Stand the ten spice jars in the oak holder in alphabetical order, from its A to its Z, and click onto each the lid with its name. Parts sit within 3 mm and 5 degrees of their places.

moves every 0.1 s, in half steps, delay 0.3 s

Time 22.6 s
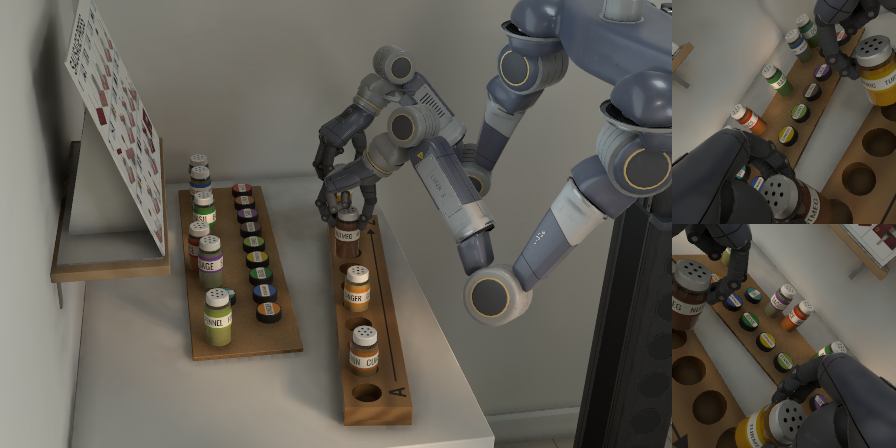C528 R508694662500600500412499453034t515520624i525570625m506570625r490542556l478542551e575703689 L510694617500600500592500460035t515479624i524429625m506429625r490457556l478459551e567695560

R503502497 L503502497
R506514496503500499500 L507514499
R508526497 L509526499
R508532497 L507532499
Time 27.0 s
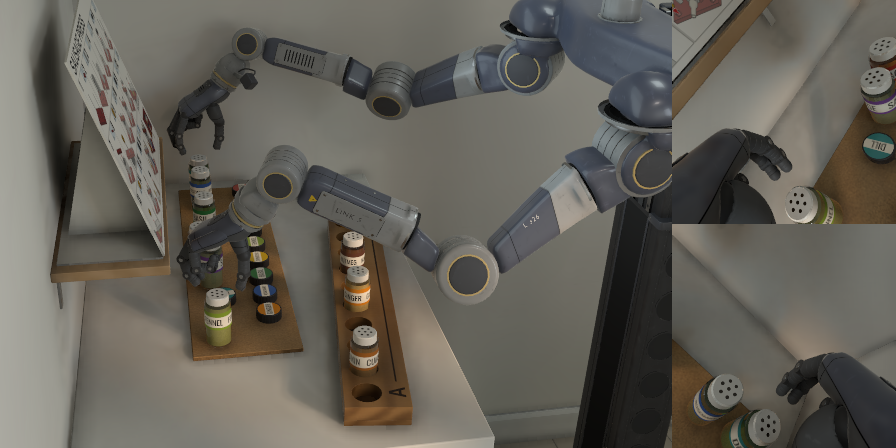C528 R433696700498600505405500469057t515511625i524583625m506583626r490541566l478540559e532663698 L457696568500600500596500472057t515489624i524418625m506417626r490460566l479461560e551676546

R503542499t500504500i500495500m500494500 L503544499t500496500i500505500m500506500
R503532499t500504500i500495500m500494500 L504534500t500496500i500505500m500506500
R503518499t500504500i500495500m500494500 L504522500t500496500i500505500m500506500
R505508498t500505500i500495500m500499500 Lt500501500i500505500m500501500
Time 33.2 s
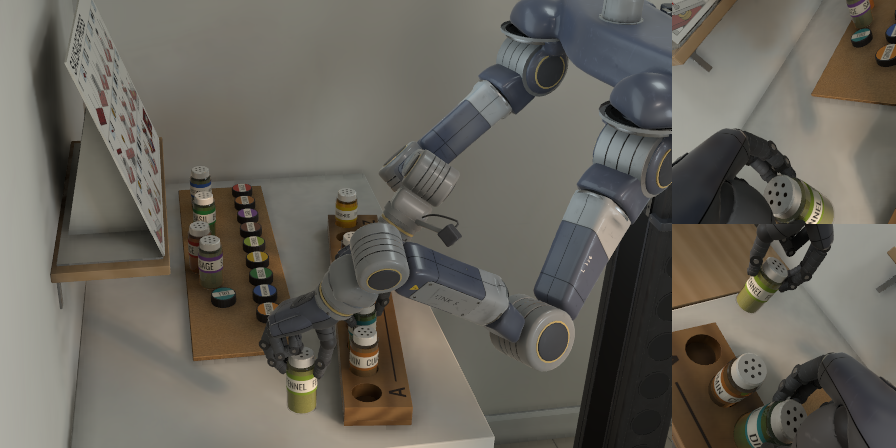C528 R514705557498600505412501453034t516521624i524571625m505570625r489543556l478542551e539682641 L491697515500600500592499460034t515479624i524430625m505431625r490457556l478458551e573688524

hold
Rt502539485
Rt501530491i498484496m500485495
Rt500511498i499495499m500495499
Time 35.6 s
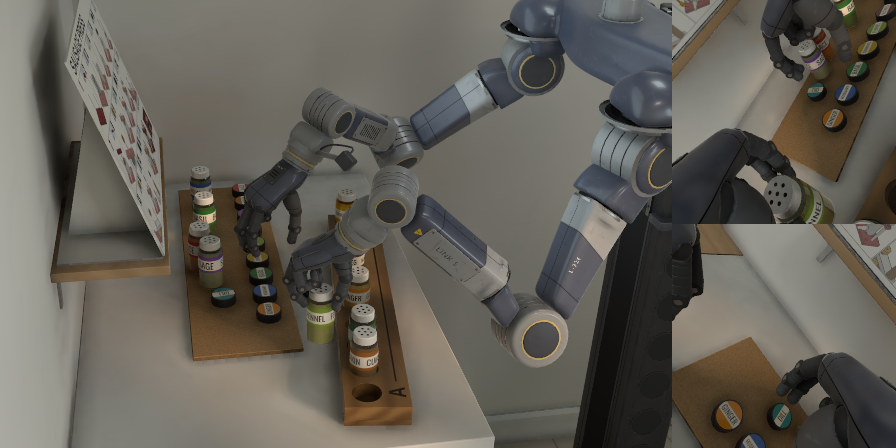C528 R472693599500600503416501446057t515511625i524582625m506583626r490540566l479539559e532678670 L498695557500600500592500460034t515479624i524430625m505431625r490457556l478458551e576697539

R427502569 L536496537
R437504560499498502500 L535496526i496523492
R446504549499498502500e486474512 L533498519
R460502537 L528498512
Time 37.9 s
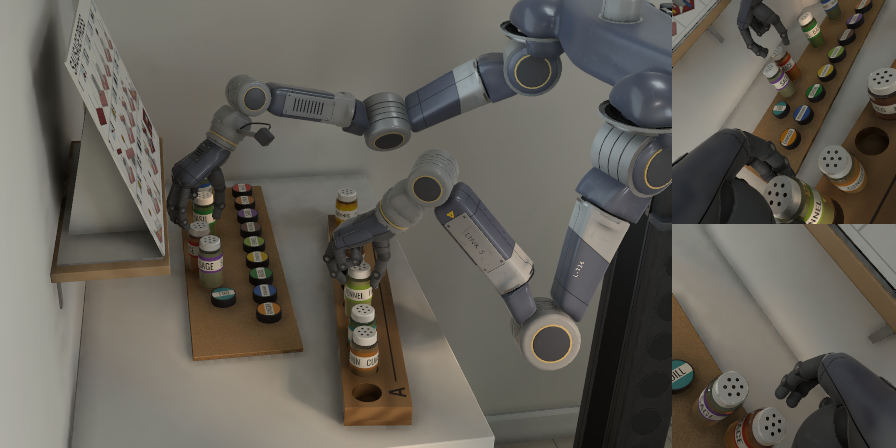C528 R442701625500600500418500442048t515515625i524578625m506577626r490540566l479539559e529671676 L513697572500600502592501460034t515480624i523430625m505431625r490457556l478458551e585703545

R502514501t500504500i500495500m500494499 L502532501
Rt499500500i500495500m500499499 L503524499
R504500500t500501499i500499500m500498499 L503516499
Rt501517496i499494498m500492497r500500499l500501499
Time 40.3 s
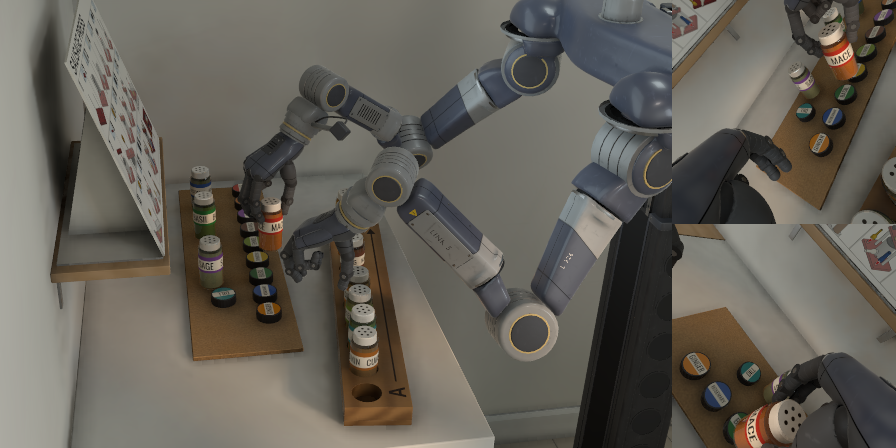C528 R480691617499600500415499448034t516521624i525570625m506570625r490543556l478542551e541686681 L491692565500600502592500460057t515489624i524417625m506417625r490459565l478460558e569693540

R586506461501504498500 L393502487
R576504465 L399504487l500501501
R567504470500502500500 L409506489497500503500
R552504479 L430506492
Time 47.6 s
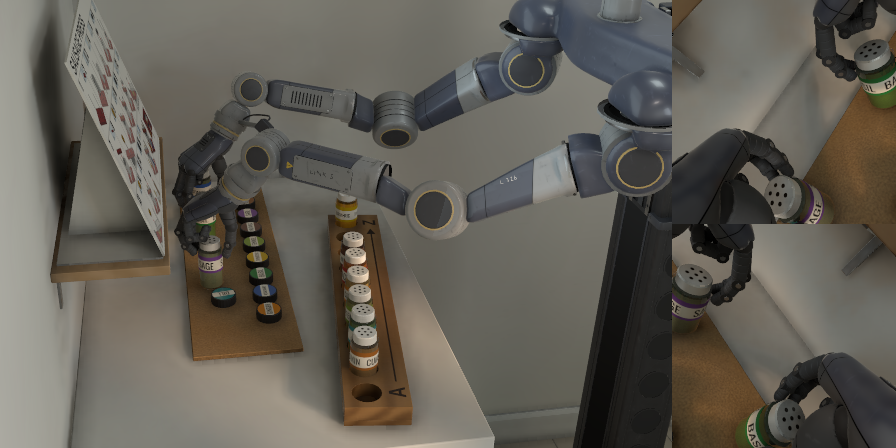C528 R440708656500600500418500442040t515519624i524573625m507574625r490540566l479539559e534674688 L448708612500600500596500472041t515482624i524426625m506426625r490460566l479461560e544664571

R503496499t502523495i499491498m499490497r500500498l500501498 L503496497t501484497i499507499m500507498r500500498l500499499
R503484499t504538488i498485496m499485494r500500497l501500497 L503482497t503469490i498514496m500513494r500500497l501500497
R505468493t504540485i498482494m499482492l501500497 L504468495t504459485i498520494m500519492l501500497
R515460476t504540485i498479494m499479492r500500497l501500497 L508460482t504461485r500500497l501499497
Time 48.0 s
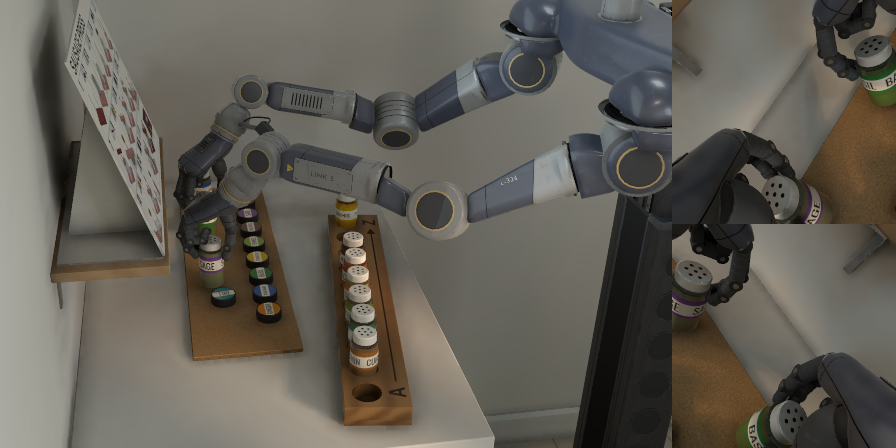C528 R440708656500600500418500442037t515520624i524571625m506572625r491540565l479539559e534674688 L448708612500600500596500472037t515481625i524428626m506429626r490459566l479461559e544664571

R526462455r499500497 L513460464t504461485i497522493m499521492r500500497l501500497
R538468431m500479492l500500498 L518464447r500500497l500500498
R544474417t504540484r500500497l500500498 L520466432500502500500r500500497l500500498
R548480407e498510480 L524468419
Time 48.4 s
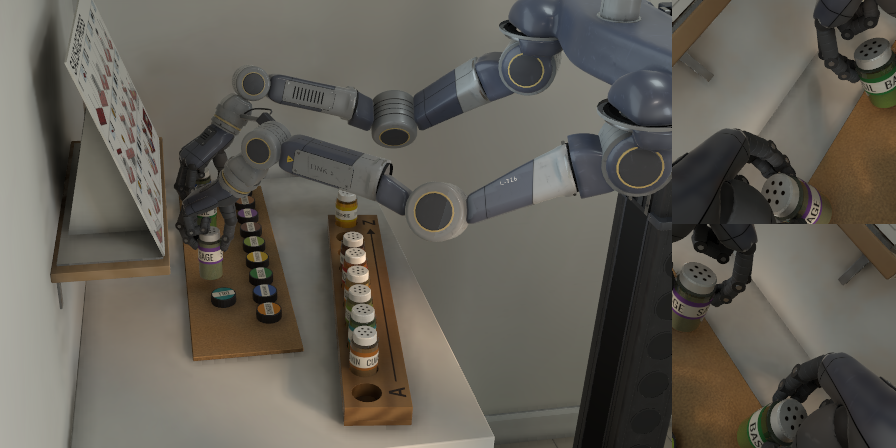C528 R443701652500600500418500442034t515522624i524571625m505571625r490540561l479539555e534674688 L449701608500600500596500472034t516478624i524429625m506429625r490460562l479460556e543665567

R550482404500502500500r500501497l500501498e497508477 L529468412t503460484m500520492r500499497l500499498
R551484400 L533472408501502498500
R549486399498502499500 L535472402500504500500e515514439
R548490399r500501499l500501499 L536472400500504500500r499499499l500499499
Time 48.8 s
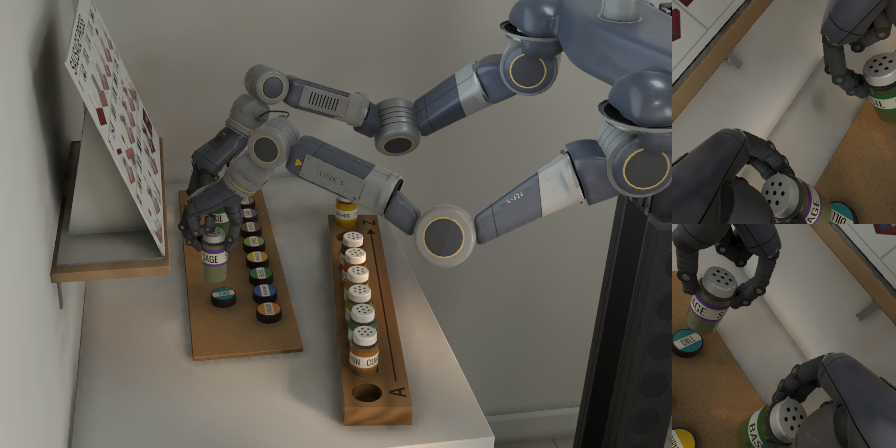C528 R452697632500600500418500443034t515521624i525570625m506571625r490540558l479540553e534677683 L453694592500600500596500471034t516479624i523429625m505430625r490459559l479460553e546671556

R546492398500502500500 L539474399
R546494398500504500500 L542474401501504498500
R545494400500504500500r499501499l500501499 L544476401r500499499l500499499
R545494400500504500500e487486444 L544478401500504500500
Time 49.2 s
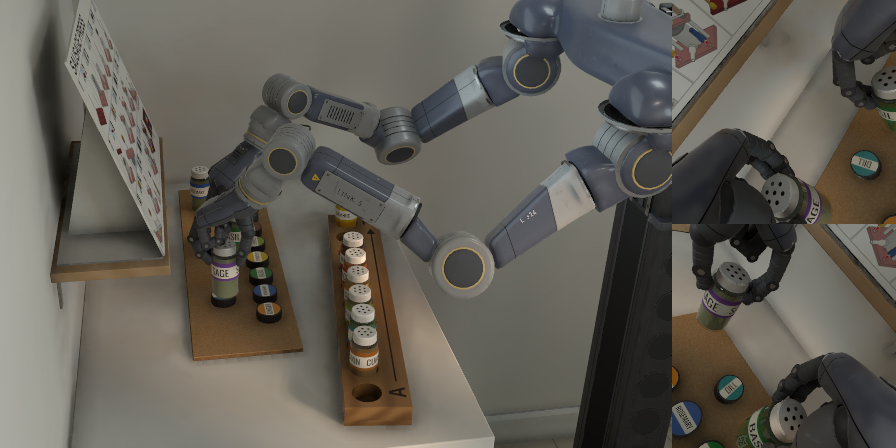C528 R462695610500600500417500444034t515522624i525570625m506571625r490542557l478541552e533678674 L461688570500600500595500469034t516479624i523429625m505430625r490458557l478459552e550675544

R546496398500504500500e488482443 L544480401500504500500
R545498400500504500500 L545480400500504500500
R547498400500504500500 L545480400500504500500
R549496401499504502500 L544482401498504499500
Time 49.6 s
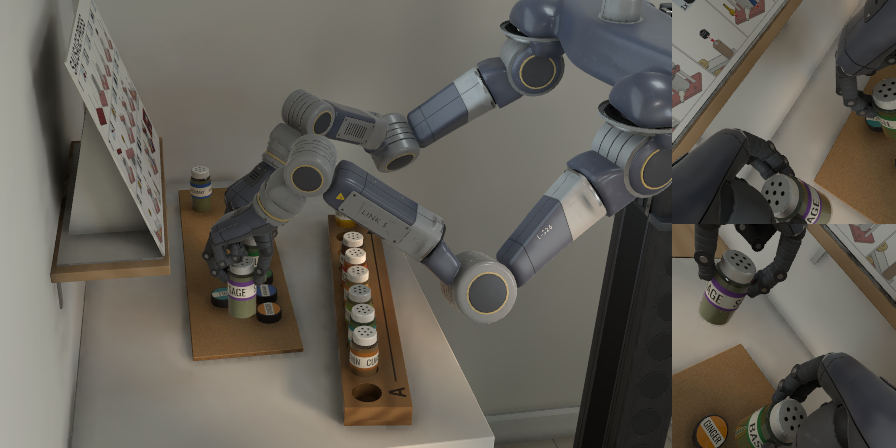C528 R471694587500600500415500447034t515522624i525570625m506571625r490542556l478542551e530676662 L470684548500600500594500466034t516478624i523429625m505430625r490457556l478458551e556677533

R552498403499504502500 L542484401499504497500
R553498405 L542486403501504498500
R556498409498502499500e508472430 L539486404500504500500
R560498410498504499500 L537488407
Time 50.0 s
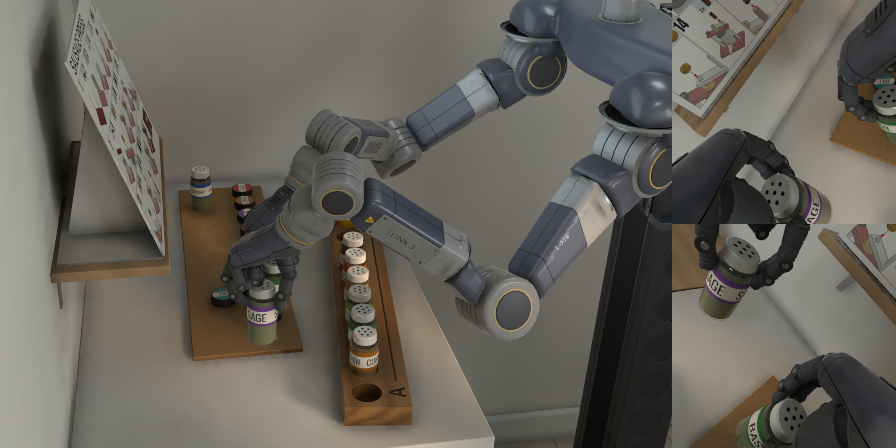C528 R481694565500600500414500450034t515522624i525570625m506571625r490542556l478542551e530672647 L479680525500600500593500463034t516478624i523429625m505430625r490457556l478458551e561676524

R564498412 L535490413498502499500
R568498416 L530490419t502460484
R572498424500502500500 L527490427500502500500
R571498437 L522494438
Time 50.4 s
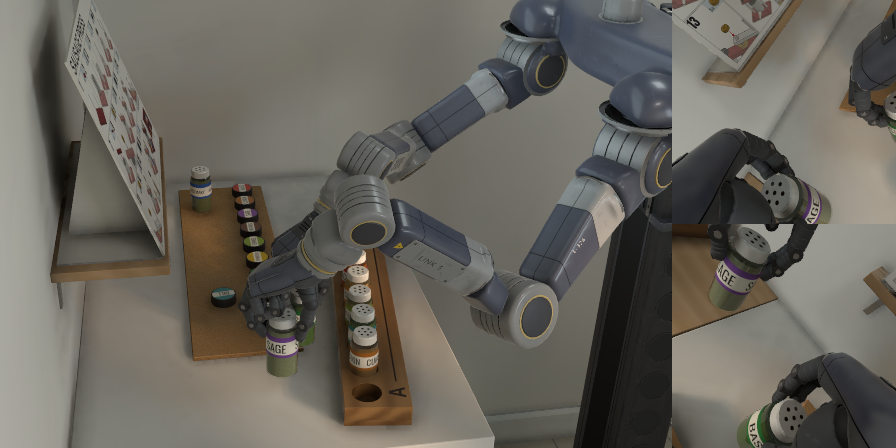C528 R494694544500600500412500452034t515522624i525570625m506571625r490542556l478542551e534667631 L486678504500600500592500461034t516478624i523429625m505430625r490457556l478458551e565673516

R569498451 L520496448
R556498470 L514494462
R542498488 L509496478
R524498499 L504496491
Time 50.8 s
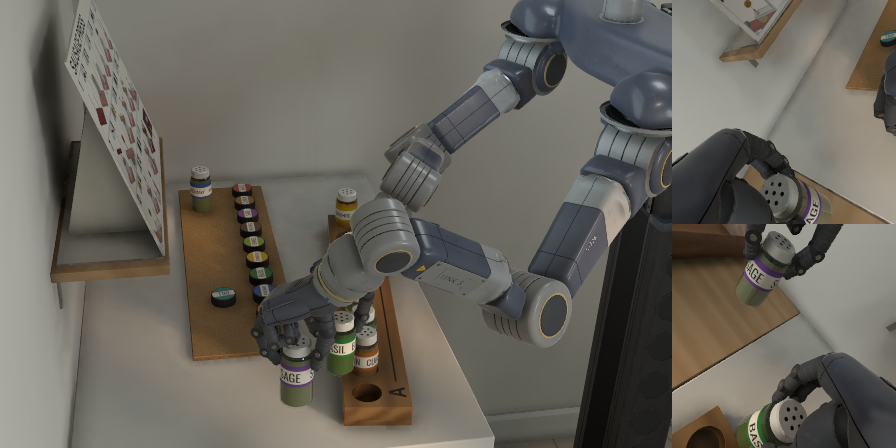C528 R509694529500600501412501452034t515522624i525570625m506571625r490542556l478542551e541663618 L491677489500600500592500460034t514478624i523429625m505429625r490457556l478458551e567668510

R510498502
hold
Ri496479493m499480492r500501500 L503498503
hold
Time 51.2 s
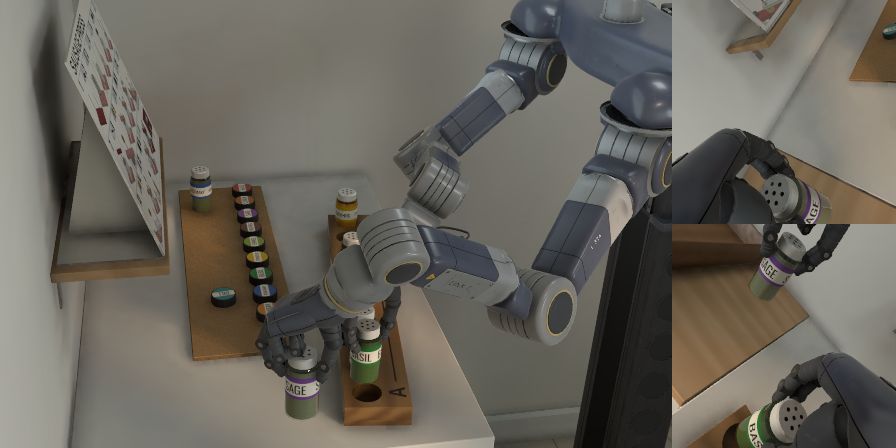C528 R514694527500600500412500452034t515522624i525570625m506571625r490542556l478542551e542663616 L492677486500600500592500460034t514478624i523429625m505429625r490457556l478458551e567666509

hold
R502498505 L502498505
R501498509 L501498509
hold
hold
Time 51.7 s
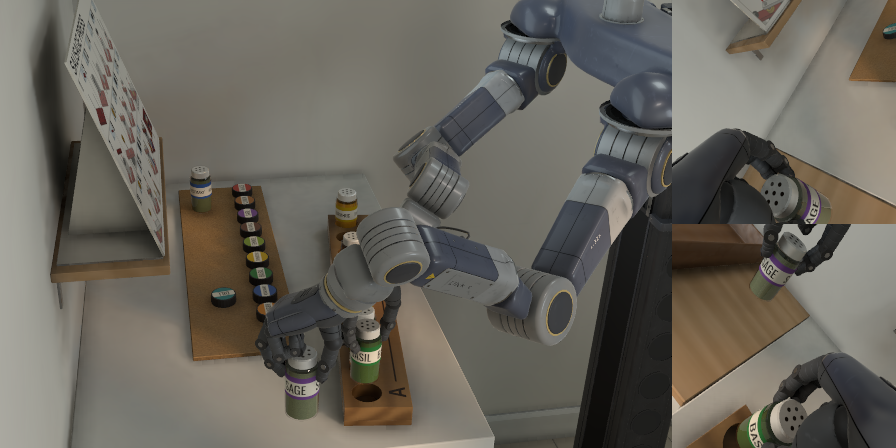C528 R514694527500600500412500452034t515522624i523571625m505571625r490543556l478542551e542663616 L492677485500600500592500460034t514478624i523429625m505429625r490457556l478458551e567667509

hold
R509512499498500499500
R512524498
R508530501498500499500e503510503
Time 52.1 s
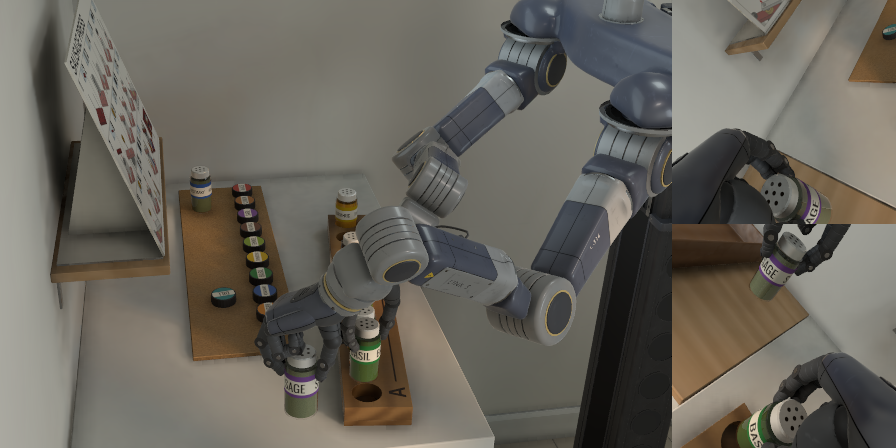C528 R514694528500600500412500452034t515522624i523571625m505571625r490543556l478542551e542664617 L492677486500600500592500460034t514478624i523429625m505429625r490457556l478458551e567667509

R504532502e500508504 L503496503
R501534503t503540484
R501532503
R503528503
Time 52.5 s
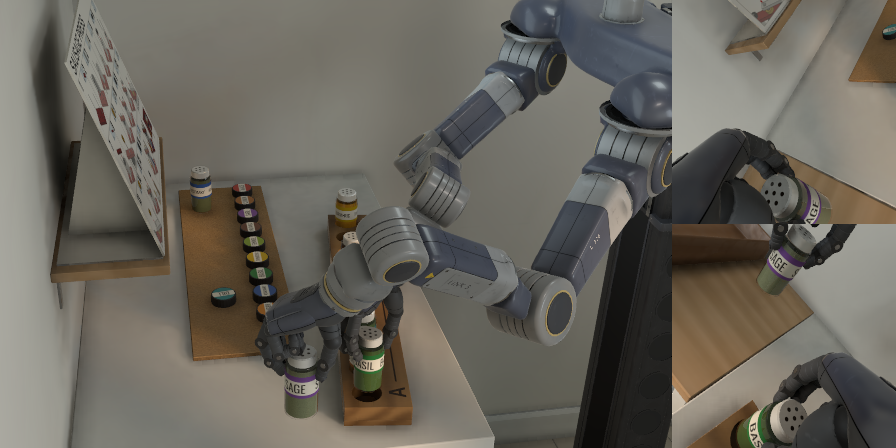C528 R515700527501600499412501452034t515522624i523571625m505571625r490543556l478542551e543666618 L492677486500600500592500460034t514478624i523429625m505429625r490457556l478458551e567667509

R503522503
R503510503
hold
R501500503
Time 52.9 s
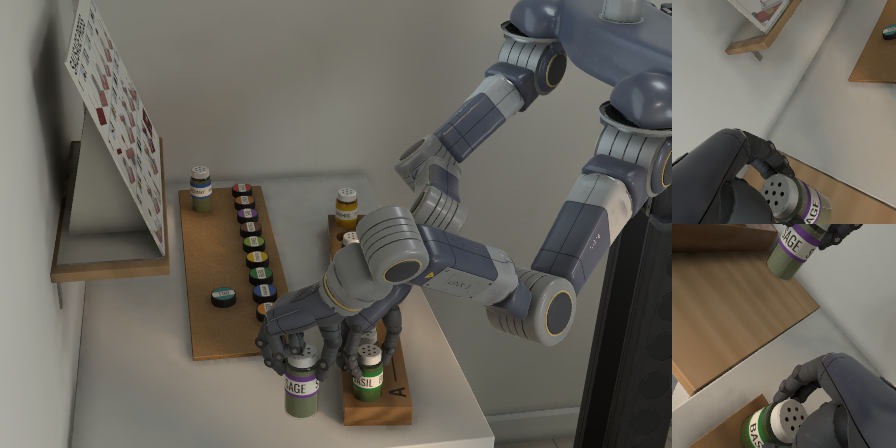C528 R515707527501600499412501452034t515522624i523571625m505571625r490543556l478542551e544669618 L492677486500600500592500460034t514478624i523429625m505429625r490457556l478458551e567667509

R501500503
Rt502531490i499484496m500485495
R501498503t500511498i500494499m500495499 L502500501
R501496503t500499500i500501500m500501500
Rt500498500i499502500m500502500 L504500502
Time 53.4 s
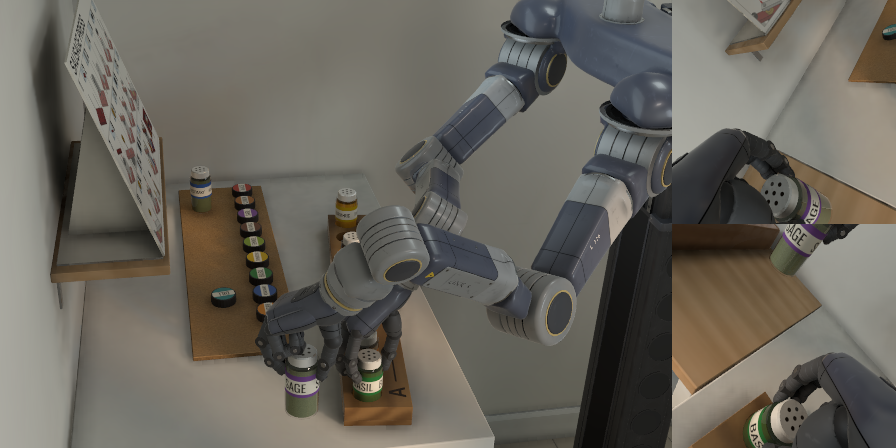C528 R515707527501600499412500452034t515522624i523571625m505571625r490543556l478542551e544669618 L492677486500600500592500460034t514478624i523429625m505429625r490457556l478458551e567667509

R503492503t500498500i499503500m500503500 L504502506
R503474503t500497500i499504500m500504500 L503502512
R501458507t500489500i500511500m500511500r500498503l501498504 L504502521
R498450521t501491500i501509500m501508500r500499503l500499503 L504504532
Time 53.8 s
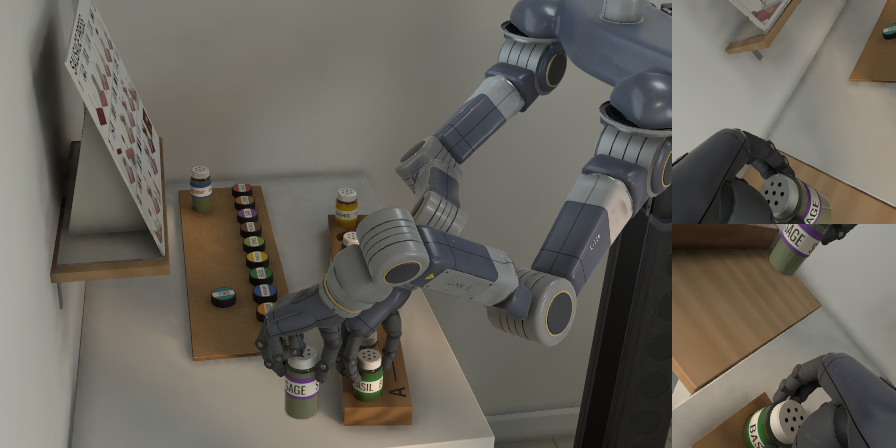C528 R515707527501600499412501453040t514519624i523573625m505574626r490543556l478542551e544669618 L492677486500600500592500460034t514478624i523429625m505429625r490457556l478458551e568667509

R492450540t501495500i501505500r500498507l501498506 L502506542
R482456562r500500504l500499503 L501506555e505524513
R476464577t500501500r500500504l500500503 L500506565
R467470588r500500502l500500502e467514562 L500506576
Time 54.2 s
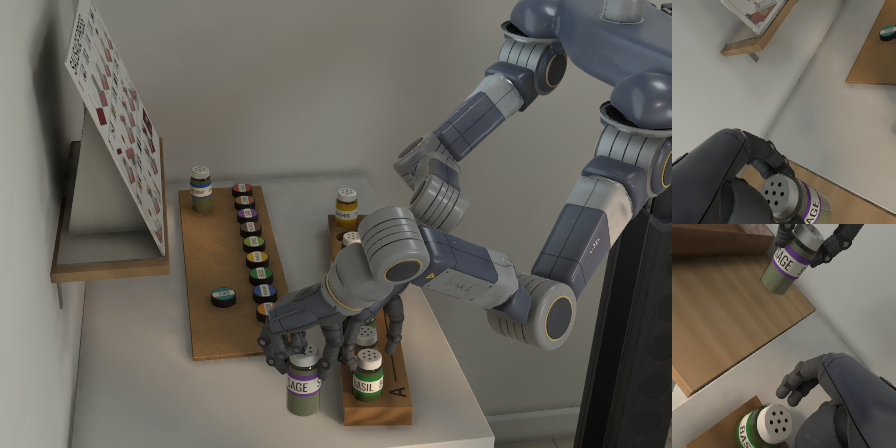C528 R515698529501600499412500452058t515510625i523583626m506583626r490542559l478541554e541668621 L492679491500600500592500460034t514478624i523429625m505429625r490457556l478458551e568671512

R462476595r500500502e469516572 L501506583500502500500
R459482600500498500500r500500502e477522575 L501506590
R457488601l501500501e483524575 L500506598
R454494602503498499500r500499501e489524576 L500508602
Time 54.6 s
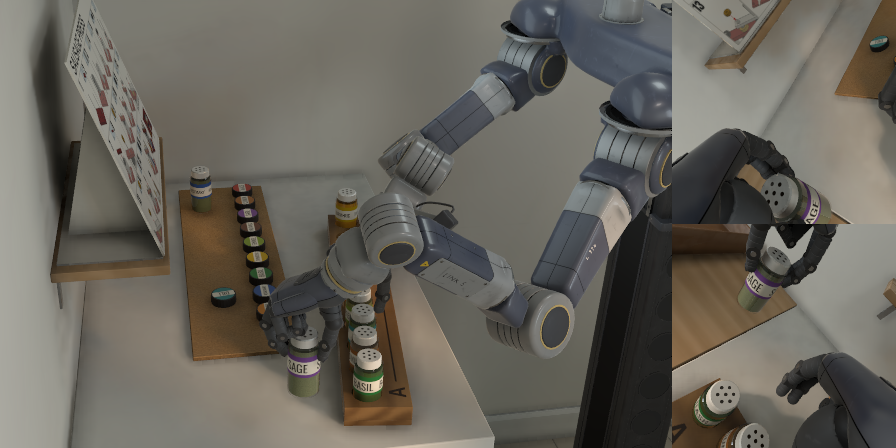C528 R509691546501600499412500453057t515510625i524583626m506583626r490541564l478540558e534671635 L492681505500600500592500460034t514478624i523429625m505429625r490457556l478458551e569678517

R454496602503498499500r500499501e494522576 L499508604
R455498600500498500500e501522574 L499508608
R453500600500498500500e505520574 L500508611
R453504600500498500500e509518571 L500508611
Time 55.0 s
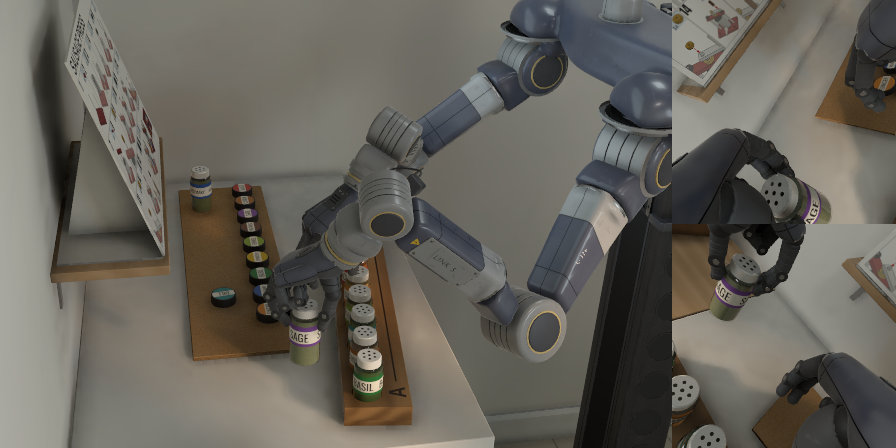C528 R499689569501600499413501451057t515510625i524583626m506583626r490541566l479539559e532677652 L492683526500600500592500460034t514478624i523429625m505429625r490457556l478458551e568685525

R451504601502496501500 L500508611
R451504601 L500508611
R451506599500496500500 L503508610
R452506597500496500500 L506508609
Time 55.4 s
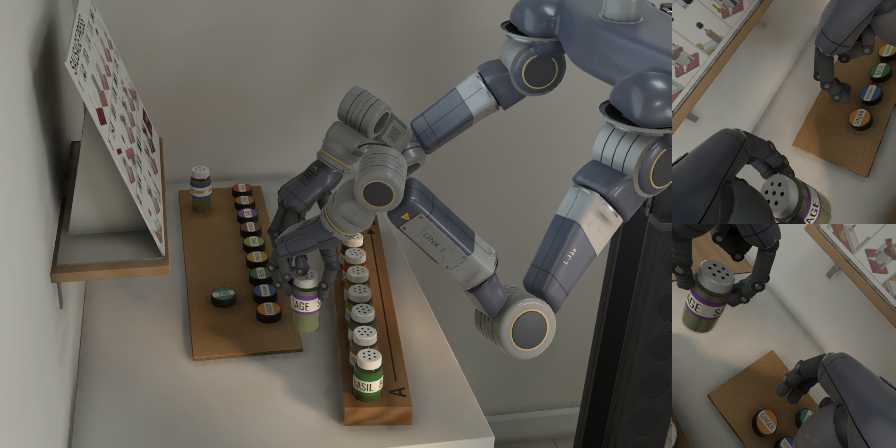C528 R489690590501600499414500450057t515510625i524583626m506583626r490540566l479540559e534681668 L492685550500600500592500460034t514478624i523429625m505429625r490457556l478458551e567689534

R452506597 L506508609
R452506597502498501500e512498549 L506508607
R451506599502496501500e510494548 L507508605
R449506598499496502500e509492541 L510508604
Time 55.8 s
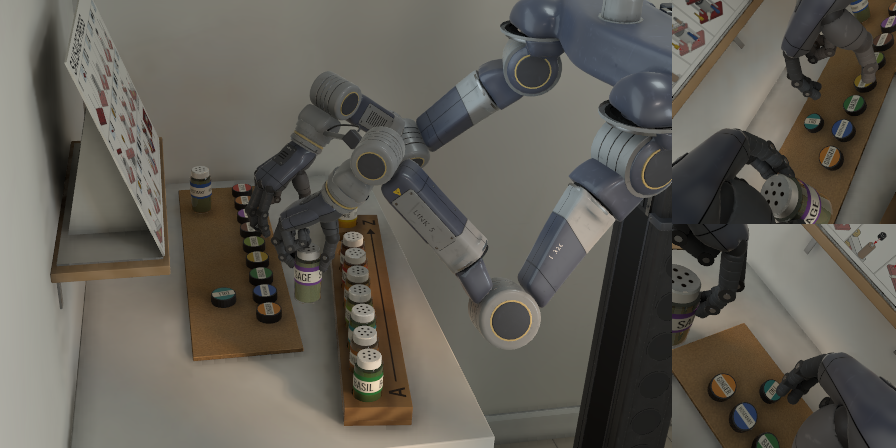C528 R478691612501600499415500447057t515510625i524583626m506583626r490540566l479540559e538684679 L492687574500600500592500460034t514478624i523429625m505429625r490457556l478458551e565690542

R448506595 L512508603
R448504595502498501500 L516508600
R449504594502498501500 L519508597t505460484
R447504593500498500500 L522506596
